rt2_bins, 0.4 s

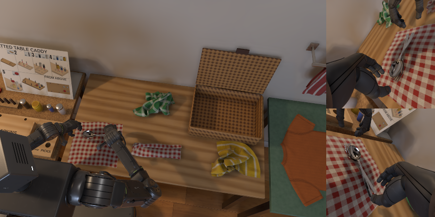R 421 -87 74, -1 0 -100, 84 54 -1, 29, tips 12 19 105, 18 60 105, 3 61 105, -10 61 102, -23 62 92. L 414 97 74, 0 0 -100, -87 49 1, 30, tips 13 -18 104, 18 -60 105, 4 -61 105, -11 -61 102, -23 -63 91. Base. Camera -51 -435 1420, 45 6 -89, 15 -99 1

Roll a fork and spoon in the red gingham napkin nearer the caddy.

0 143 127 125 129 129 172 162 128 128 128 128 128 128 128 128 128 128 128 128 128 128 128 141 131 125 128 128 87 161 128 128 128 128 128 128 128 128 128 128 128 128 128 128 128 128 128 128
